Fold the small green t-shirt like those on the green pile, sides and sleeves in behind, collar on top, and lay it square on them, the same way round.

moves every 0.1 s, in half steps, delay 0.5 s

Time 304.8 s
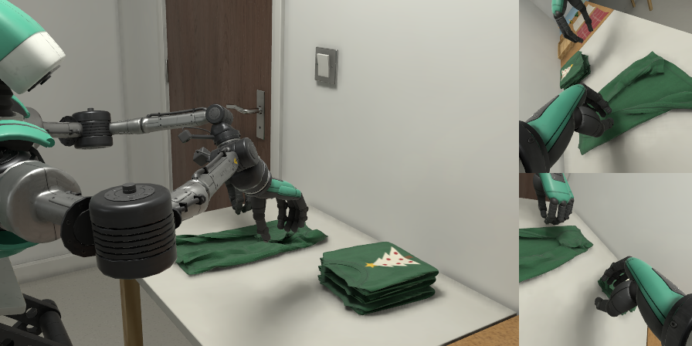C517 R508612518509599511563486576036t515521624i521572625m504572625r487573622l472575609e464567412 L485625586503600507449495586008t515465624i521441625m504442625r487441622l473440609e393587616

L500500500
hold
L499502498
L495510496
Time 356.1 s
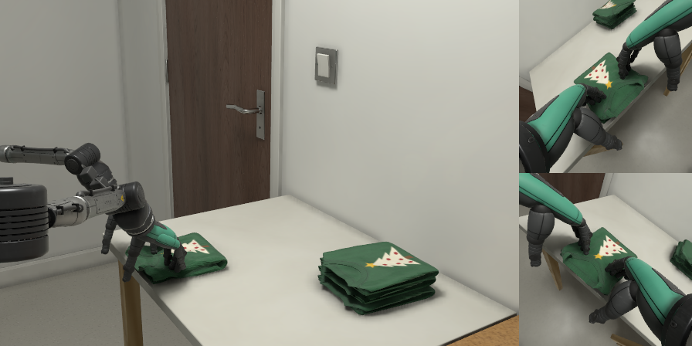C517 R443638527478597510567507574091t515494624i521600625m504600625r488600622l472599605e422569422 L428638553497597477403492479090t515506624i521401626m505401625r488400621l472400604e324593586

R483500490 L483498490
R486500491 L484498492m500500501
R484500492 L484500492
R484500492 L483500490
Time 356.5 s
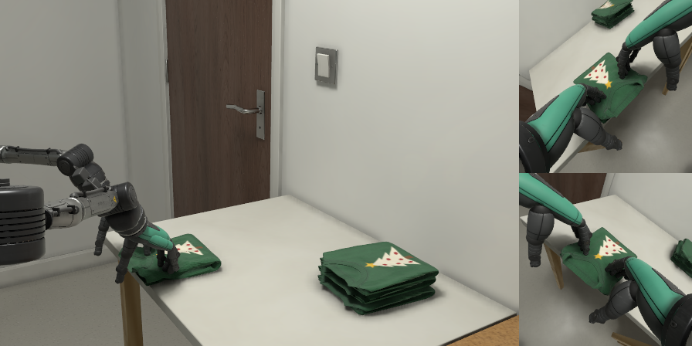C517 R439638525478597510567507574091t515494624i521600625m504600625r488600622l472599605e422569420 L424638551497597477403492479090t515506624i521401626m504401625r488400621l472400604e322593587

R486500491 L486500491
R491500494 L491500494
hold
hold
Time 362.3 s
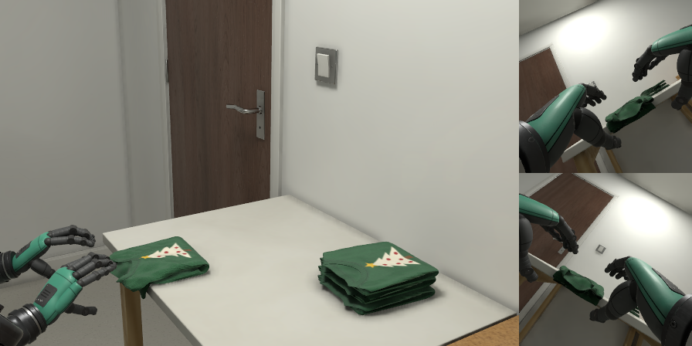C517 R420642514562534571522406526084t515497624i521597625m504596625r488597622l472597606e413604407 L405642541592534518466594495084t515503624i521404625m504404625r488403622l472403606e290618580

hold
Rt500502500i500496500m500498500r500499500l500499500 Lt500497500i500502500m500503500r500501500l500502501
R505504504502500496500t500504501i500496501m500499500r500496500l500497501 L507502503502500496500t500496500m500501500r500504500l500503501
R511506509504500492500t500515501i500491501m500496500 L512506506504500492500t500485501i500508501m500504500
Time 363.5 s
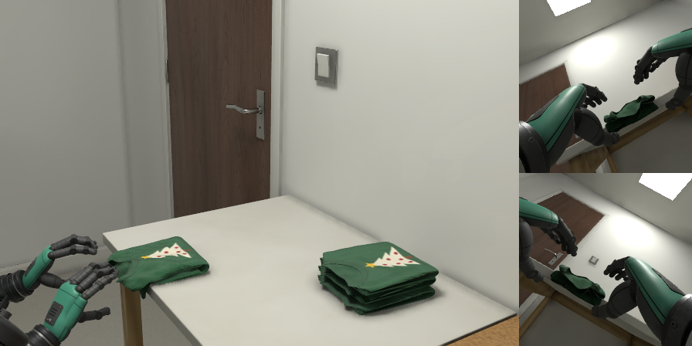C517 R425646517566515573506401515071t515505625i521590626m504592625r488593622l472593607e411609415 L410646543597516520483599503069t515493625i521410625m504409625r488407622l472406607e297622576

R511502509503502493500 L512502506503500493500
R511502509504502495500 L512502506503500493500
R511502509504500495500 L513502508504500495500
R513502508504500495500 L515504507504500495500
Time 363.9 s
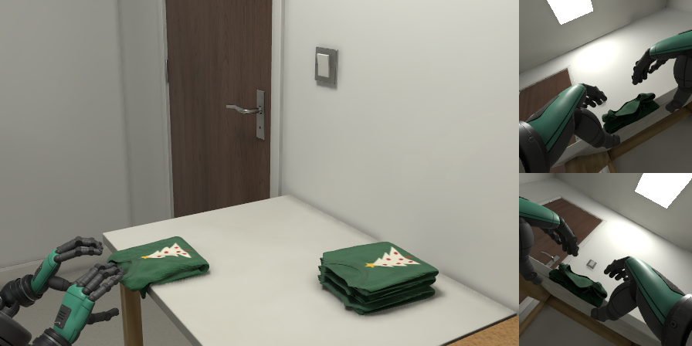C517 R427647519567510574501401512076t515501624i521592626m504592625r488593622l472594608e411611419 L412647544597510520488599506075t515498624i521407625m504408625r488407622l472406607e301624574

R511502509503500493500 L514502505504500495500
R511502509503500493500 L512502506504500495500
R512502506504500495500 L511502505502500496500
R510500507 L511502505502498496500
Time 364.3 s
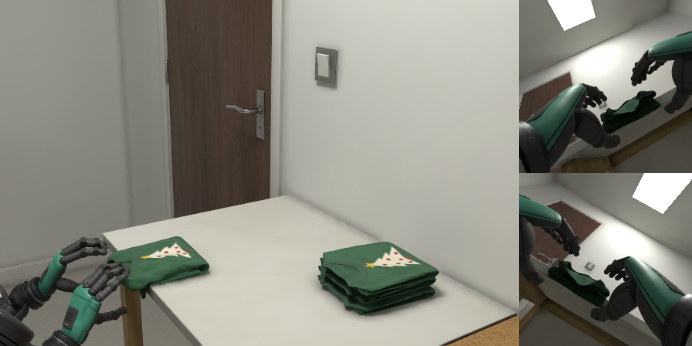C517 R430647521568505574497401510076t515501624i521592626m504592625r488593622l472594608e410613422 L415647546598505520493599509075t515498624i521408625m504408625r488407622l472406607e304625573

R506500505502500499500 L506500505
hold
hold
hold
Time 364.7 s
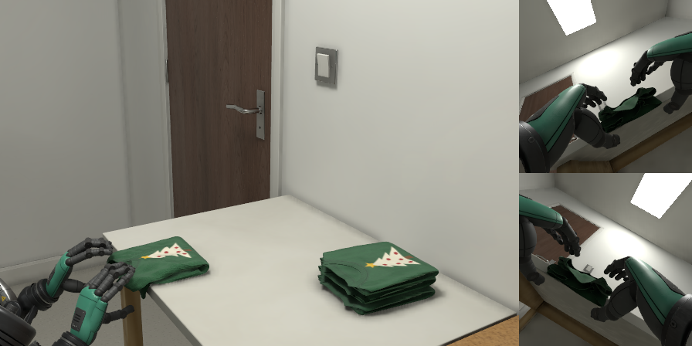C517 R433648523568500574492401507076t515501624i521592626m504592625r488593622l472594608e409614425 L418648547598501520497599511075t515498624i521408625m504408625r488407622l472406607e307625571

L508498504
L516498508
L518496512
L514496509
L510496507
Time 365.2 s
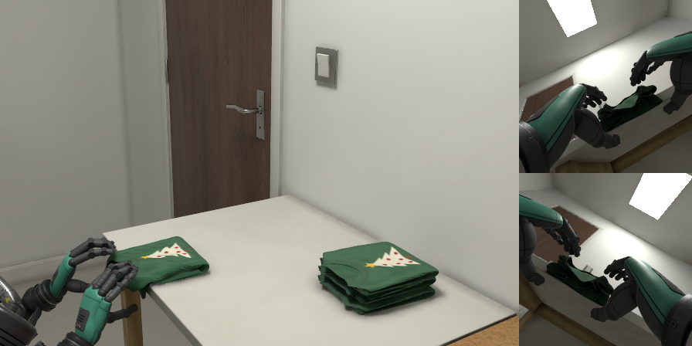C517 R434648523568499574491401506076t515501624i521592626m504592625r488593622l472594608e409614426 L419648548598500521498599512075t515498624i521408625m504408625r488407622l472406607e308626570

L505496504
L503494500
L500492500
L500490500
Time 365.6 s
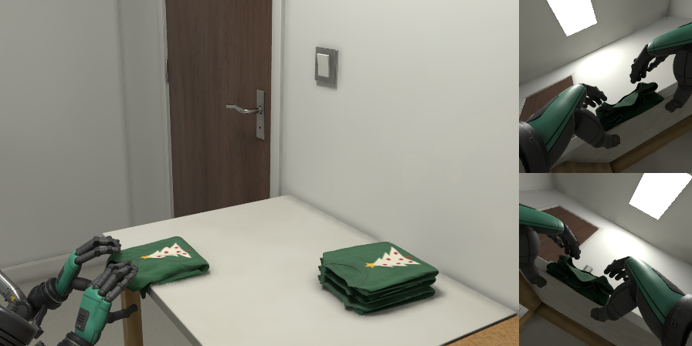C517 R434648523568499574492401507076t515501624i521592626m504592625r488593622l472594608e409614426 L422647550598500521498599512075t515498624i521408625m504408625r488407622l472406607e310625570

L500490500
L498492501
L497492500
L495492496
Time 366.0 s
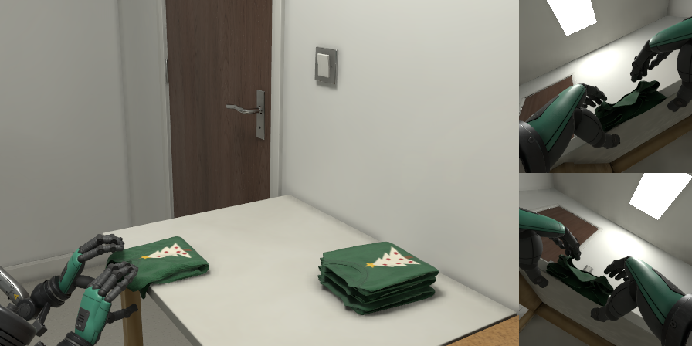C517 R434648523568499574491401507076t515501624i521592626m504592625r488593622l472594608e409614426 L423646550598500521498599512075t515498624i521408625m504408625r488407622l472406607e311625570

L495492496
L495492496
L495490496
L495490496
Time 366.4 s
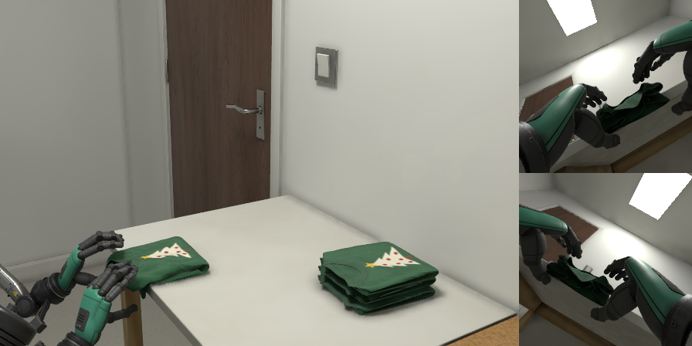C517 R434648523568499574491401507076t515501624i521592626m504592625r488593622l472594608e409614426 L423644550598500521498599512075t515498624i521408625m504408625r488407622l472406607e310624571

L496490498
L496490498
L496492498
L497492500
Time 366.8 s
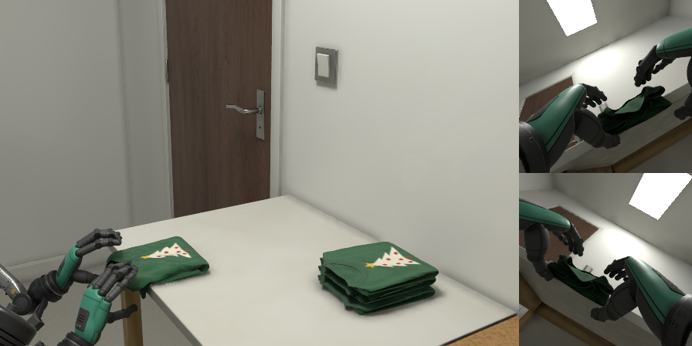C517 R434648523568499574491401507076t515501624i521592626m504592625r488593622l472594608e409614426 L422642550598500521497599512075t515498624i521408625m504408625r488407622l472406607e309624572

L497492500
L499492498
L500494500
L500496500
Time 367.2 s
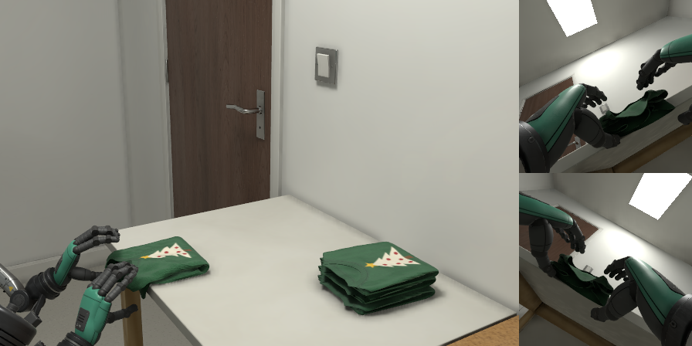C517 R434648523568499574491401507076t515501624i521592626m504592625r488593622l472594608e409614426 L421641549598500521498599512075t515498624i521408625m504408625r488407622l472406607e308623573

hold
hold
hold
hold
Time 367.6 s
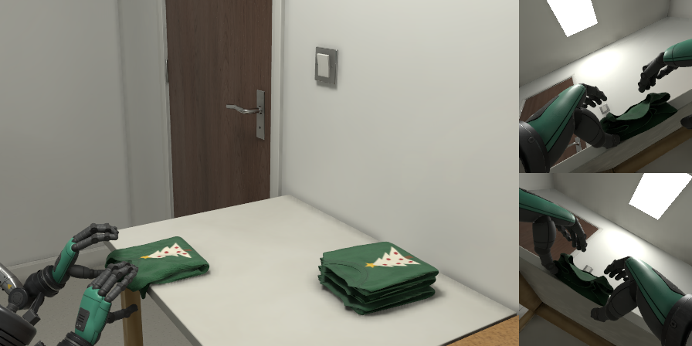C517 R434648523568499574491401507076t515501624i521592626m504592625r488593622l472594608e409614426 L421639549598500521498599512075t515498624i521408625m504408625r488407622l472406607e307623574

hold
R503498500498500501500e507492503 L501500502t500495500i500503500m500504500r500502500l500509502
R505496504496500505500 L505500504t500494500i500505500m500505500r500504500l500511502
R508496504495500506500 L505498504t500494500m500505500l500510501
R508496504496500505500 L504498502t500494500i500505500m500505500r500504500l500506500
R508496504497500507500 Lt500495500i500505500m500505500r500504500l500506500
R508496504497500507500 Lt500495500i500505500m500505500r500504500l500506500
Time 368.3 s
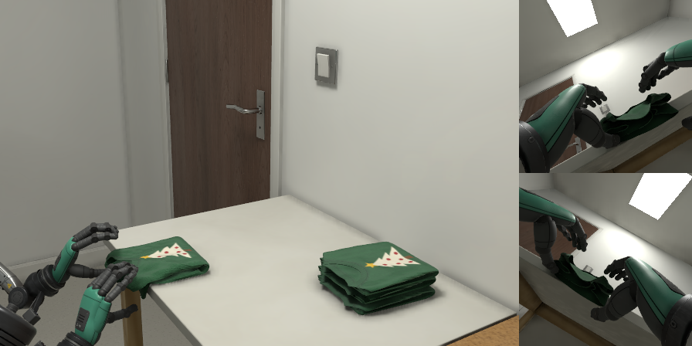C517 R434648523568500574492401507076t515501624i521592626m504592625r488593622l472594608e409614426 L421639549598500521498599512071t515496624i521409625m504410625r488408622l472411608e307623574

R508498504496500505500 L500502500t500495500i500505500m500505500r500504500l500506500
R508498504496500505500 Lt500495500i500505500m500505500r500505500l500506500
R509498506497500507500 L500504500i500505500m500505500r500505500l500506500
R509498506497500507500 L500504500t500496500i500505500m500505500r500505500l500506500
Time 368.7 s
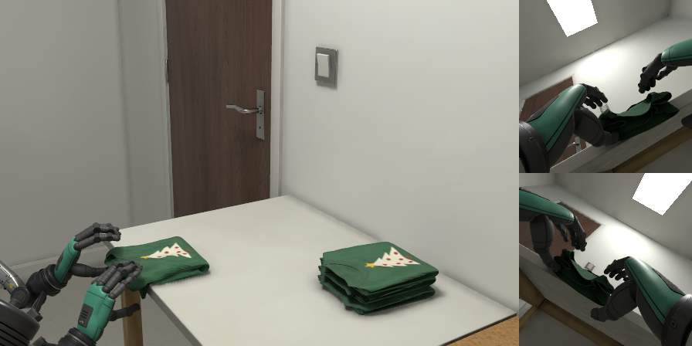C517 R435647524567505574497401510076t515501624i521592626m504592625r488593622l472594608e411612425 L422639550598500521498599512060t515490624i521415625m504415625r488413622l472420609e308623574

R512500506496500505500 L500506500t500496500i500505500m500505500r500505500l500505500
R512500506496500505500 L500506500t500496500i500505500m500505500r500505500l500505500
R512500506496500505500 L500506500t500496500i500505500m500505500r500505500l500505500
R512500506495500506500 L500506500t500496500i500505500m500505500r500506500l501505500
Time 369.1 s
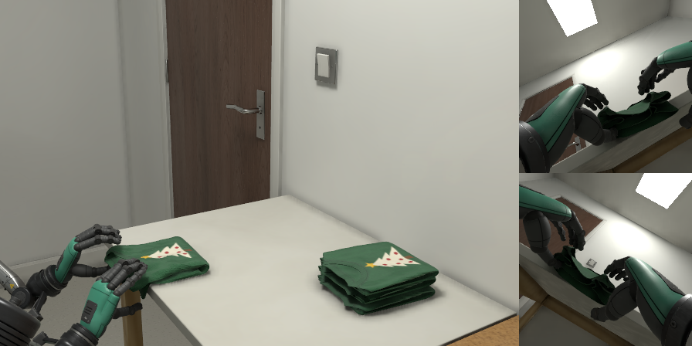C517 R438647526567510574502401512076t515501624i521592626m504592625r488593622l472594608e411611425 L422640550598500521498599512047t515484624i521422625m504422625r488419622l472429609e308623573

R511502505496500505500 L500508500t500496500i500505500m500505500r500506500l501505500
R508502504498500504500 L500508500t500496500i500505500m500505500r500506500l500505500
R506502505498500504500 L499508498t500496500i500505500m500505500r500506500l500504500
R505502504 L499506498t500496500i500505500m500505500r500506500l500505500
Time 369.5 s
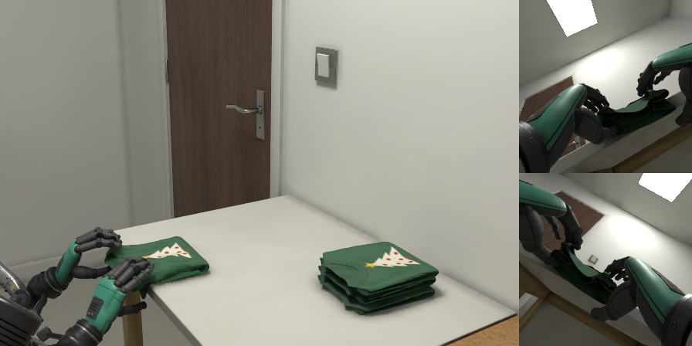C517 R440647527567514573505401515076t515501624i521592626m504592625r488593622l472594608e412610424 L422641550598500521498599512038t515480624i521427625m504428625r488425622l472434609e308624573

R504504502 L500506500t500496500i500506500m500505500r500506500l500505500
R501506502 L500506500t500496500i500506500m500505500r500506500l500505500
R500508500 L500506500t500495500i500506500m500505500r500506500l500505500
R500510500 L500506500t500495500i500506500m500505500r500506500l500505500
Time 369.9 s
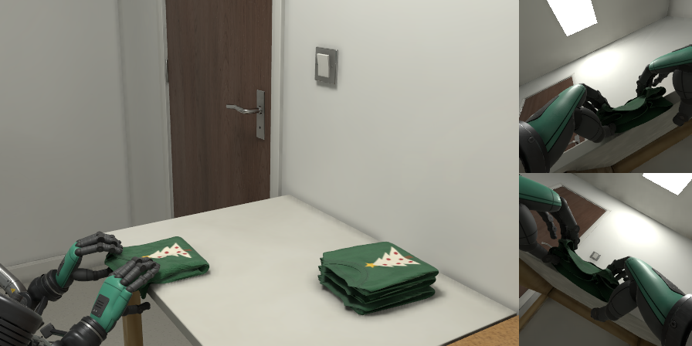C517 R442648528566518573509402517076t515501624i521592626m504592625r488593622l472594608e412609424 L422643550598500521498599512027t515476624i521433626m504434625r488432622l472440609e309624572

R500512500 L500504500t500495500i500506500m500505500r500506500l500505500
R500514500 L500504500t500495500i500506500m500505500r500506499
R501512502 Lt499495500i500507499m500505500r500506499
R501510502 L500502500t499494500i500508499m500506500r500506500
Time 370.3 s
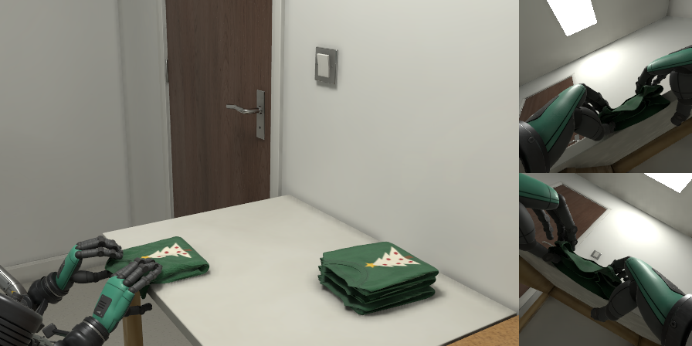C517 R442650528566519573509402517076t515501624i521592626m504592625r488593622l472594608e412610425 L422644550598500521498599512015t515471624i521441626m504441625r488441622l472447609e309625571

R500506500 Lt500492499i500508498m500507499r500505500
R500504500 Lt500496499m500508499r500505500
R500504500i501498499 Lt500488497m500505498
Ri501497499 Lt502474491i498514495m501509495
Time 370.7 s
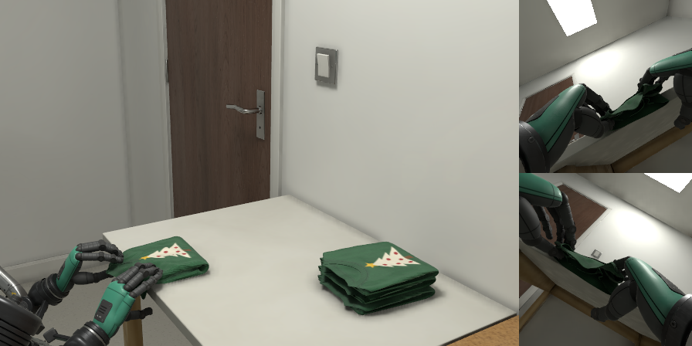C517 R443652528566519573509402517077t515501624i521593626m504592625r488593622l472594608e411612426 L422645550598500521498599512008t515468625i521445626m504444626r488447622l472451609e310625571

Lt504461483i497520491m501512493
Ri500496501 Lt504460480i497522489m501514492
hold
Lt504462481
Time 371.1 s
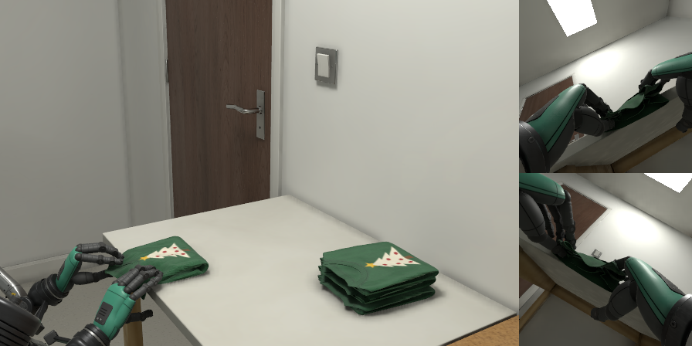C517 R443653528566519573509402517077t515501624i521594625m504593625r488593622l472594608e410612427 L422645550598500521498599512006t515469626i522448626m504447628r487452622l472451609e310625571

Ri500495501
hold
hold
R499500498i499495500 L497502500
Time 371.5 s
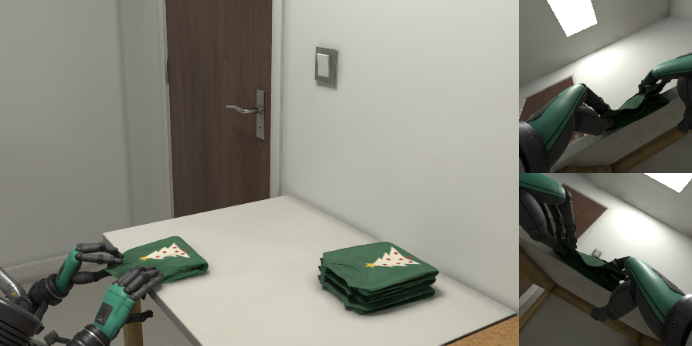C517 R443653528566519573509402517077t515501624i521594625m504593625r488593622l472594608e410612427 L422645550598499521498599512003t516463625i522446627m503445628r487453622l472451609e310625571

R495502496 L493502497
R492502496 L492502496
R491502494i500495501 L491502494
R493502493 L491500494
R493502493 L492500496
R491502494 L492498496
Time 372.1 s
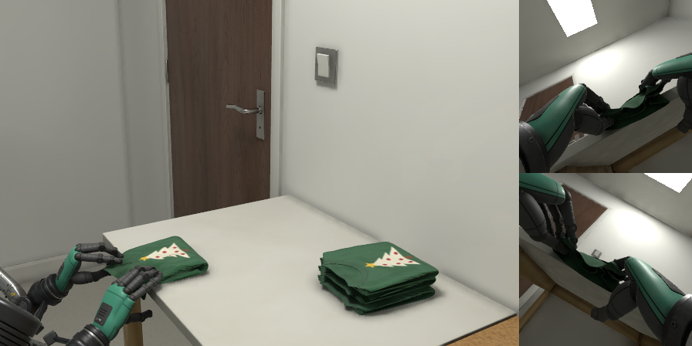C517 R442653528566519573509402517077t515501624i521593625m504593625r488593622l472594608e410612427 L421645549598500521498599512003t516463625i522446627m503445628r487453622l472451609e309625571

R491502494 L492498496
R492502496e503496500 L492498496
R492502496i501494500 L492500496
L495500496
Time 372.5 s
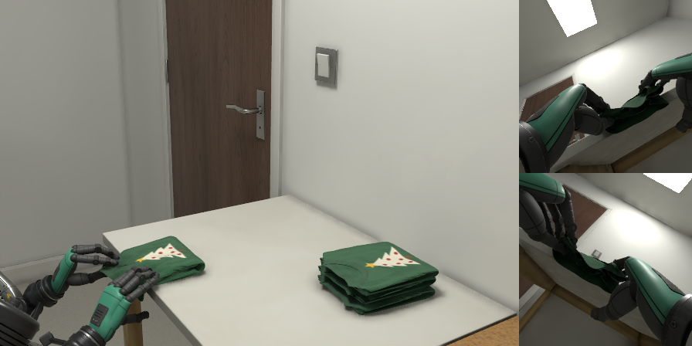C517 R440653527566519573509402517077t515501624i521593626m504593625r488593622l472594608e410612425 L419645548598500521498599512003t516463625i522446627m503445627r488453622l472451609e308625571

hold
hold
hold
hold
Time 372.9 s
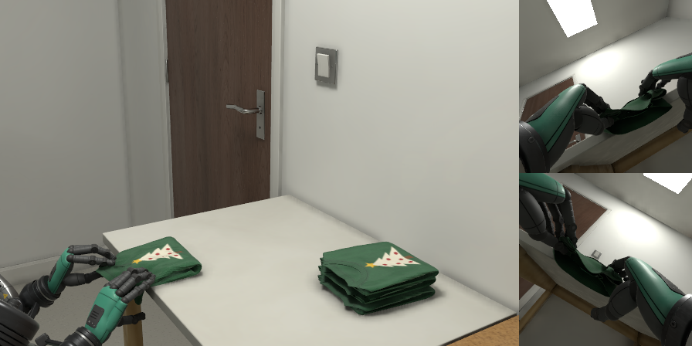C517 R439653526566519573509402517077t515501624i521593626m504593625r488593622l472594608e411612425 L418645547598500521497599512003t516463625i522446627m503445627r488453622l472451609e306625572

hold
Rm500499499
Ri499495500
R500500500502500499500i499495501
R498496501504500495500
R498492501506500491500m500499501
R500492503506500488500m500500501
R502492503506500488500
R504494505506500488500i500499500
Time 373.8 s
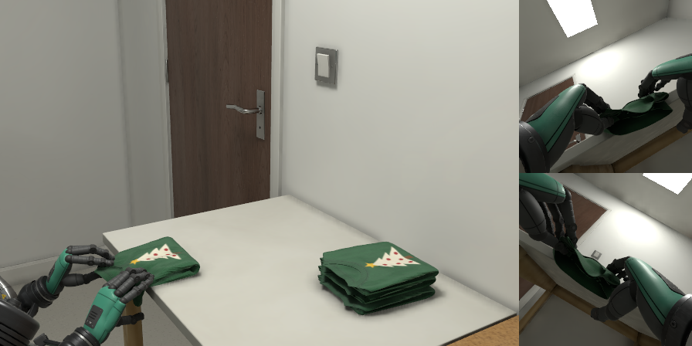C517 R438653526566518573508402517076t515501624i521592625m504592624r488593622l472594608e411612425 L417645547598500521498599512003t516463625i522446627m503445627r488453622l472451609e306625572

R506496505506500488500i501501499
R508498504506500491500i501503499
R506498505506500491500i500504499
R506498505i500503500
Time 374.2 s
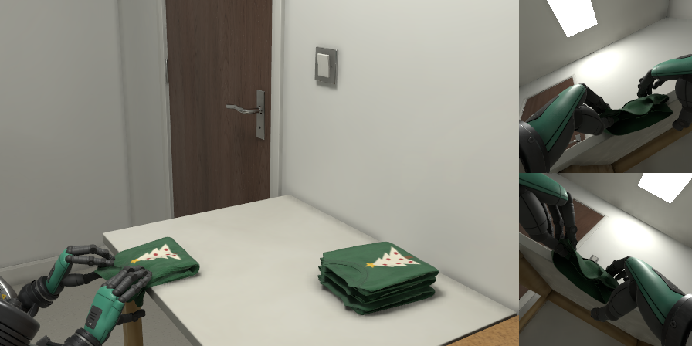C517 R438652526567510574501401512074t515501624i520588626m504592625r488593622l472594608e410613427 L417645547598500521498599512003t516463625i522446627m503445627r488453622l472451609e306625572

R505496504502500496500
R503494500
R500492500
R500490500
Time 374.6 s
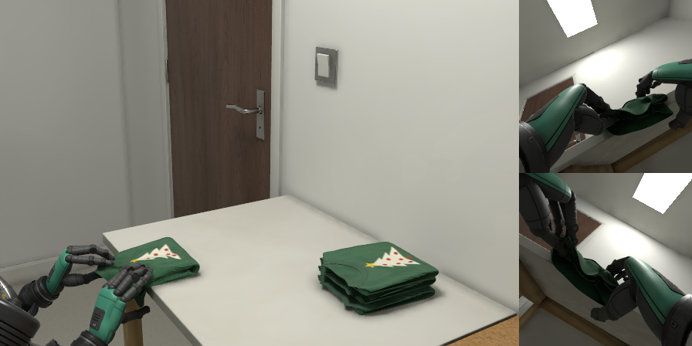C517 R440651528567501574493401508075t515501624i521591625m504592625r488593622l472594608e408615431 L417645547598500521498599512003t516463625i522446627m503445627r488453622l472451609e306625572

R500490500
R500490500
R499492498
R498494497
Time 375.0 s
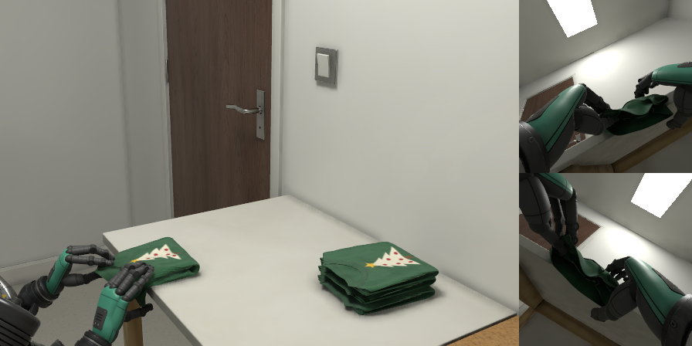C517 R440650528567499574491401507076t515501624i521592625m504592625r488593622l472594608e408615432 L417645547598500521498599512003t516463625i522446627m503445627r488453622l472451609e306625572

R494496495
R488498494
R485498493
R485498493
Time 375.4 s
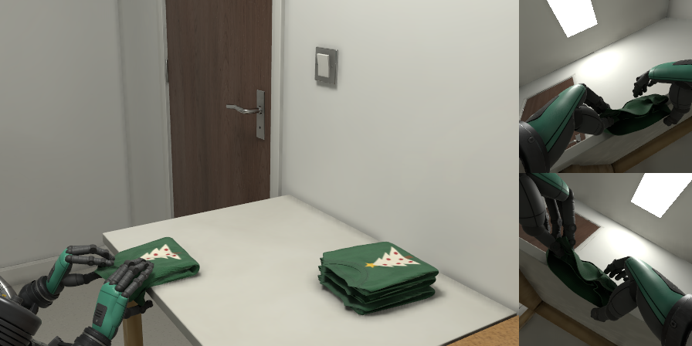C517 R440648528567499574491401507076t515501624i521592625m504592625r488593622l472594608e409614431 L417645547598500521498599512003t516463625i522446627m503445627r488453622l472451609e306625572

R487496492
R489496491
R490494493
R491492494
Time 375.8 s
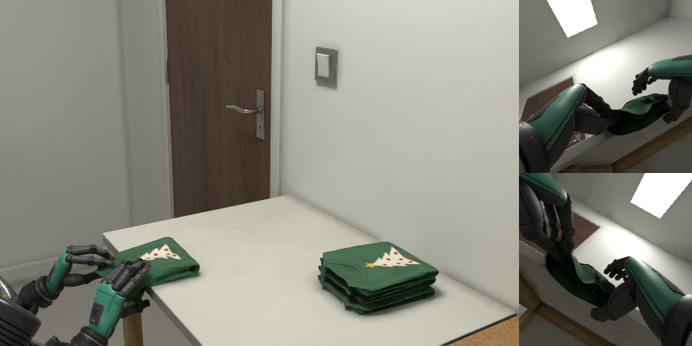C517 R438647527567499574491401507076t515501624i521592625m504592625r488593622l472594608e409614429 L417645547598500521498599512003t516463625i522446627m503445627r488453622l472451609e306625572

R490492497
R492492496
R492490496e506492498
R494488495
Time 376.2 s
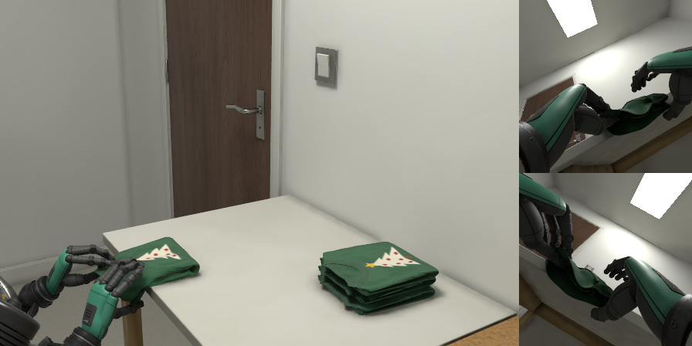C517 R436646525567499574491401507076t515501624i521592625m504592625r488593622l472594608e410614427 L417645547598500521498599512003t516463625i522446627m503445627r488453622l472451609e306625572

R494490495
R495488496
R493488497
R496488498
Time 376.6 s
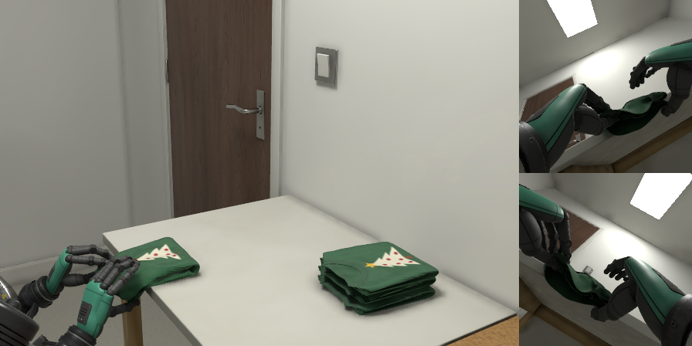C517 R434644524567499574491401507076t515501624i521592625m504592625r488593622l472594608e411612426 L417645547598500521498599512003t516463625i522446627m503445627r488453622l472451609e306625572

R498490497
R499490498
R499490498
R500490500
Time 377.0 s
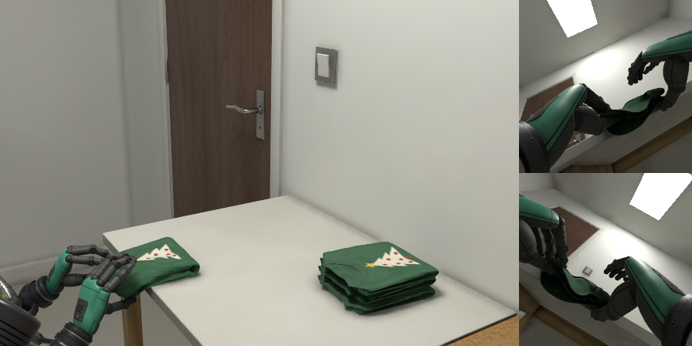C517 R433642523567499574491401507076t515501624i521592625m504592625r488593622l472594608e411611424 L417645547598500521498599512003t516463625i522446627m503445627r488453622l472451609e306625572

R500490500
R502490499
R500492497
hold
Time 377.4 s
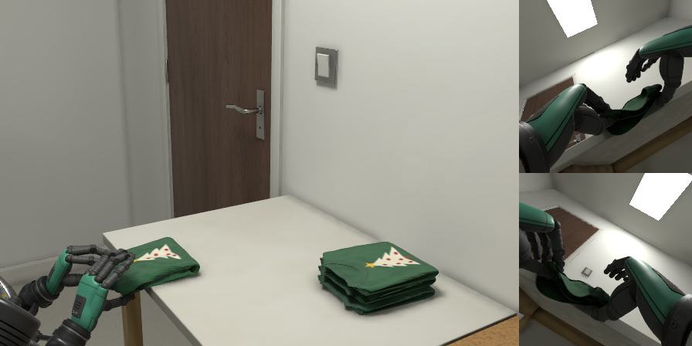C517 R432640523567499574491401507076t515501624i521592625m504592625r488593622l472594608e412610423 L417645547598500521498599512003t516463625i522446627m503445627r488453622l472451609e306625572

R500498500
hold
hold
hold
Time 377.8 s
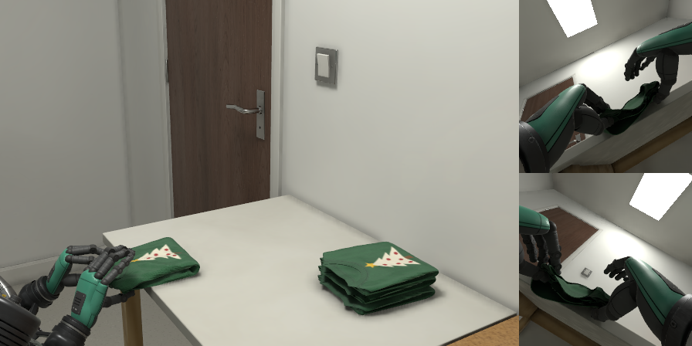C517 R433638523567499574491401507076t515501624i521592625m504592625r488593622l472594608e412609422 L417645547598500521498599512003t516463625i522446627m503445627r488453622l472451609e306625572

Rt500505500i500496500m500496500r500497500l500496501
R501500502t500506500i500495500m500495500r500496500
Rt500506500i500495500m500495500r500496500l500497501
R501498502t500506500i500495500m500495500r500496500l500493501
Rt500505500i500495500m500495500r500496500
R500500500t500505500i500495500m500495500r500495500
R500504500t500505500i500495500m500495500r500495500l500497500
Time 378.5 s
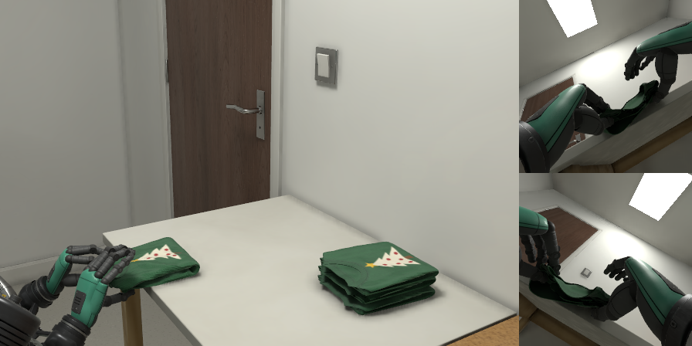C517 R433638523567499574491401507069t515505624i521589625m504589625r488590622l472590609e412609422 L417645547598500521498599512003t516463625i522446627m503445627r488453622l472451609e306625572

R500504500t500504500i500495500m500495500r500495500l500497500
R502504499t500504500i500495500m500495500r500495500l500497500
R502506499t500504500i500495500m500495500r500495500l500497500
R500506500t500504500i500495500m500495500r500495500l500497500
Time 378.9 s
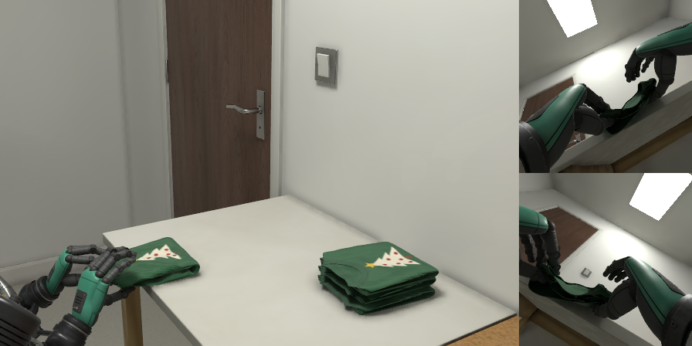C517 R433638523567499574491401507056t515512624i521582625m504582625r488585622l472583610e412609422 L417645547598500521498599512003t516463625i522446627m503445627r488453622l472451609e306625572

R500506500t500504500i500495500m500495500r500495500l500497500
R500508500t500504500i500495500m500495500r500495500l500497500
R500508500t500504500i500495500m500495500r500495500l500497500
R500508500t500504500i500495500m500495500r500494500l500496500
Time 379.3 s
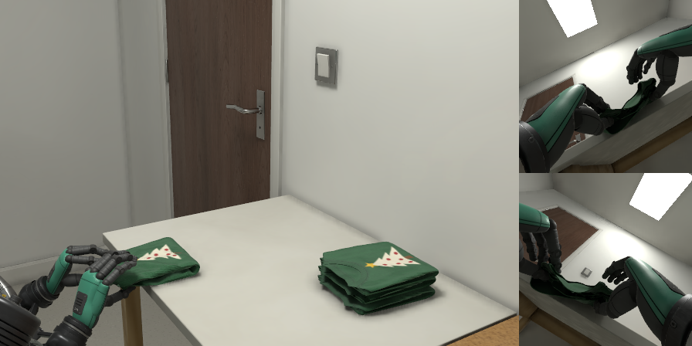C517 R433639523567499574491401507046t515516624i521577625m504577625r488579622l472580610e412610423 L417645547598500521498599512003t516463625i522446627m503445627r488453622l472451609e306625572

R500508500t500504500i500495500m500495500r500494500
R499508498t500504500i500495500m500495500r500494500l500496500
R499508498t500504500i500495500m500495500r500494500l500496500
R500508500t500504500i500495500m500495500r500494500l500496500
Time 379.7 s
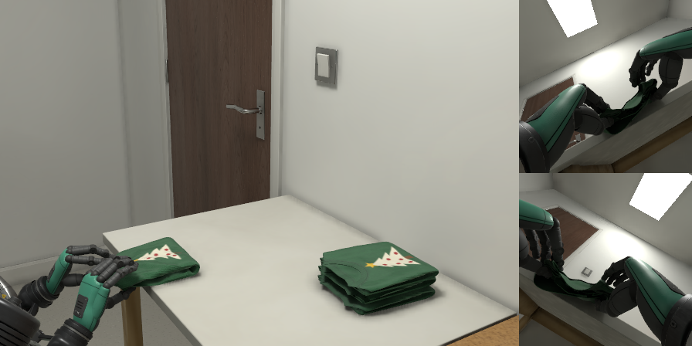C517 R433641523567499574491401507034t515521624i521570625m504570625r488572622l472575610e412610423 L417645547598500521498599512003t516463625i522446627m503445627r488453622l472451609e306625572

R500508500t500504500i500495500m500495500r500494500l500495500
R500508500t500504500i500495500m500494500r500494500l500495500
R500506500t500504500i500495500m500494500r500494500l500494500
R500504500t500505500i500495500m500494500r500494500l500494500
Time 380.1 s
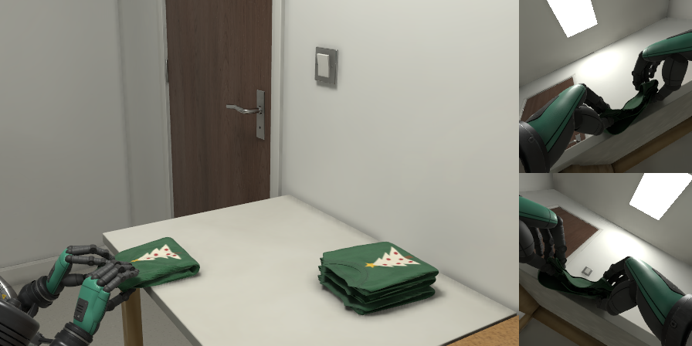C517 R433643523567499574491401507025t515525624i521564625m504564626r488565622l472571610e411612424 L417645547598500521498599512003t516463625i522446627m503445627r488453622l472451609e306625572

R500504500t500505500i500494500m500494500r500494500l500494500
Rt500505500i500494500m500494500r500494500l501494500
Rt500505500i500494499m500494499r500494499l501494500
R500500500t500506500i500493498m500494499r500495499l500494500
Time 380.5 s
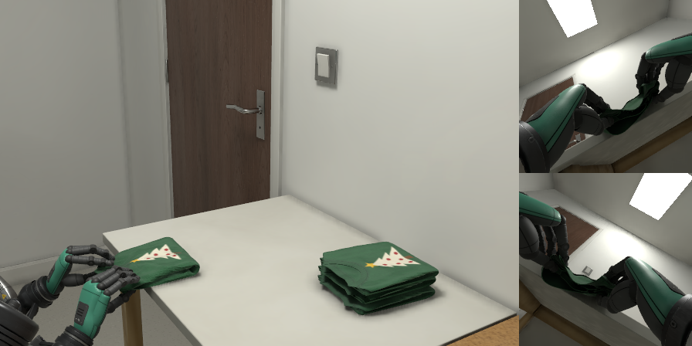C517 R433645523567499574491401507012t515530624i521558626m504556626r488557622l472564610e410612425 L417645547598500521498599512003t516463625i522446627m503445627r488453622l472451609e306625572

Rt500507499l500494499
Rt500511497i499494498m500496498r500498500l500494499
Rt502525491i498487495m501492496
Rt504536483i498480491m501489493
